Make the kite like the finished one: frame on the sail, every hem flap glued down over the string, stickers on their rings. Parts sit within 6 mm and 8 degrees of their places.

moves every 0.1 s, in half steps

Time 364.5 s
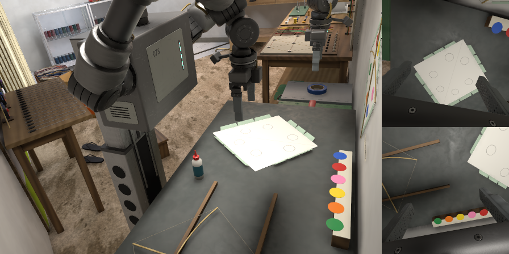C531 R525604436500600500542500591110e489495398 L600606509500600500458500409110e567521559

hold
B499500498
B498500492
B496500483
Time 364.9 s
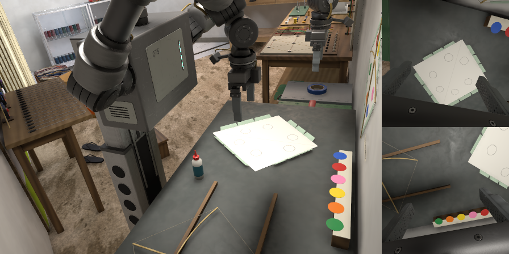C531 R524604435500600500543500590110e488495398 L600606507500600500456500410110e567521559

B494500474
L498498496 B492500466
B491500459
R498500498 B489501451
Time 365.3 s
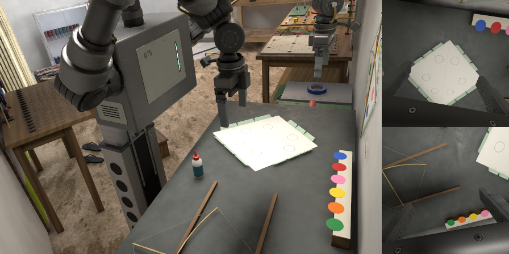C531 R514604428500600500553500585110e476495395 L598606491500600500447500415110e571521548

L498500498 B487501445
B485501439
R496498500 L498498498 B484501434
R496498500 B484501429
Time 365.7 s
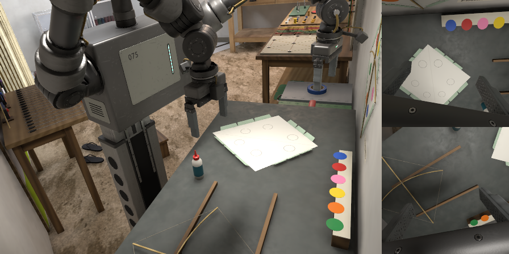C531 R496604419500600500568500574110e454495393 L590606465500600500432500427110e574521527

B483501424
B481502420
B480502417
L496498500 B481502419
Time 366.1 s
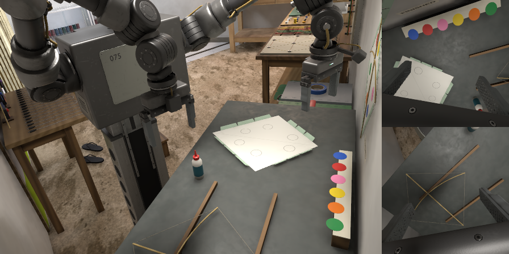C531 R471604412500600500584500555110e424495398 L573606434500600500416500445110e573521498

B481502419
B481502418
B481502418
B481502420
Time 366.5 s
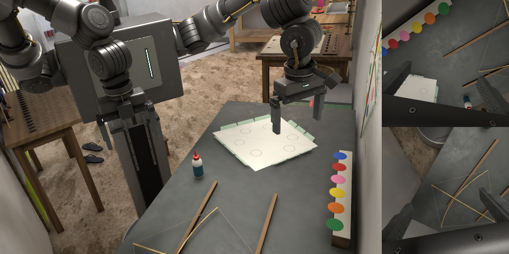C531 R445604412500600500594500533110e396495409 L550606408500600500406500467110e565521470

B481502423
B482502426
B484501432
B486501437
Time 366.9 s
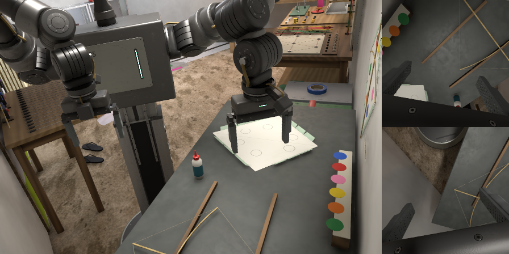C531 R422603417500600500599500512110e373495426 L523606391500600500401500488110e551521448

L504502500 B486501440
B488501446
B489501453
L500498502 B491501462
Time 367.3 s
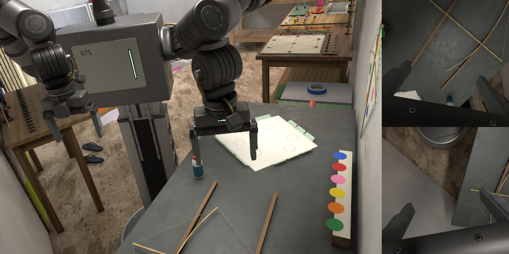C531 R407604424500600500600500496110e360495440 L503606383500600500400500504110e539521433

R502500500 B493501468
L504500502 B495501476
R504500498 L504502500 B497501485
L504500500
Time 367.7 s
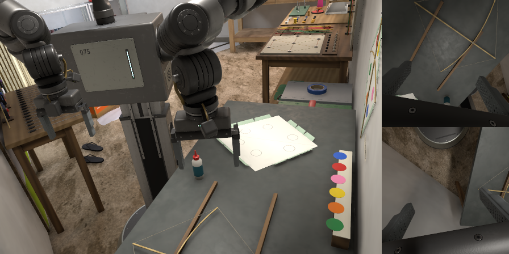C531 R402604427500600500600500490110e354495448 L496606380500600500400500510110e533521428

R502500500 B494501504
B484501515
B472500530
R502496510 L502494512 B460499546
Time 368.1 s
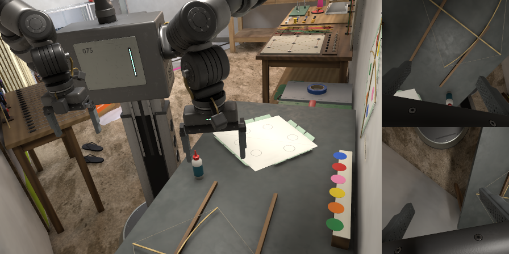C531 R405604431500600501600500493110e357495452 L500606387500600501400500507110e536521437

L506494514 B450498557
R506496510 B443497563
L502498504 B437496569
B435495570
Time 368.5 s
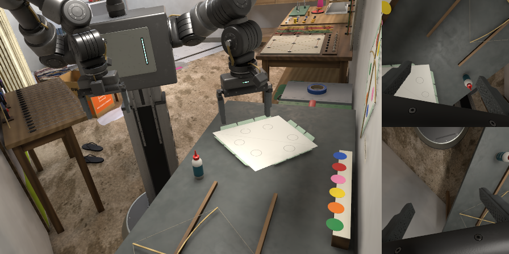C531 R424604458500600500599500512110e370495465 L526606433500600500401500488110e549521481

B434495570
B436495567
B442495559
B449496552
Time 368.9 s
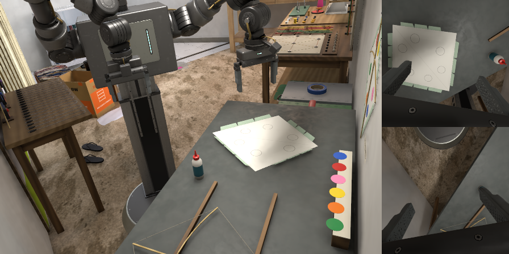C531 R435603483500600500596500529110e383495483 L540605476500600500404500471110e556521533

B458497540
B469498529
R498502492 L496502492 B481498516
R498502492 L498504490 B493498506
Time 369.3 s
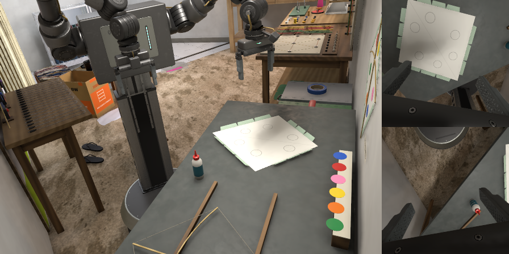C531 R439603499500600500592500538110e388495493 L544605502500600499408500462110e554521560

B502498507
B509499517
B513499532
B516499543
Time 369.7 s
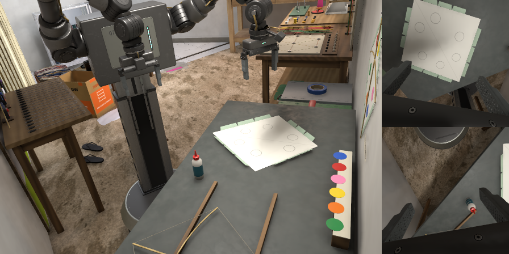C531 R445604495500600500590500543110e392495490 L550606504500600500410500457110e556522563

L504500506 B519499553
R504500502 B523500563
L502500500 B526500572
B529501579
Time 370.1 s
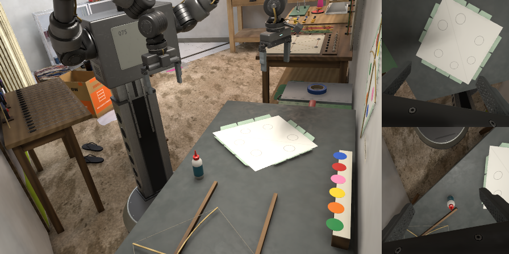C531 R466604493500600500581500558110e413495479 L567606520500600500419500442110e563522578

B531501585
L502500504 B531502587
B532502589
B532502589
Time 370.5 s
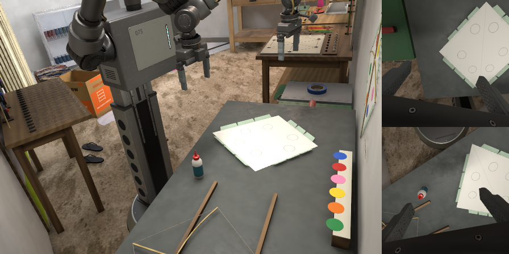C531 R494604497500600500566500576110e445495471 L586606547500600500434500424110e568522602

B531502586
R500500500 B529502582
B527502574
B525502567
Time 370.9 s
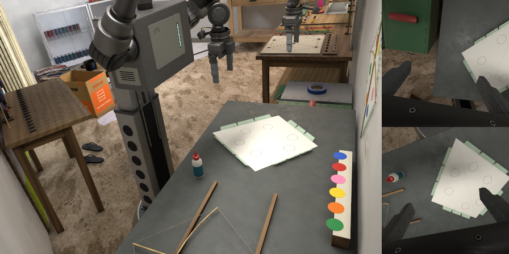C531 R518604505500600500548500588110e476495470 L597606574500600500452500412110e568521624

R496498500 B521502558
L498500498 B516502545
B512501532
L496498496 B508501520
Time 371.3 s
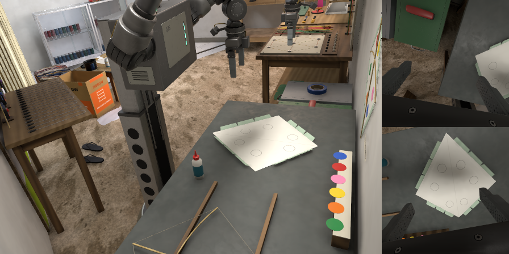C531 R530604513500600500537500593110e495495472 L600606591500600500463500407110e565522638

R496500496 L498498496
L500498496
hold
L498498498
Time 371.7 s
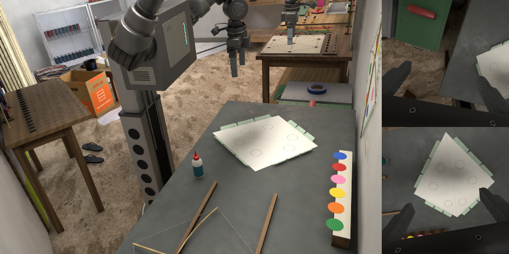C531 R530604513500600500536500593110e498495473 L600606591500600500464500407110e564522639

hold
hold
hold
hold
hold
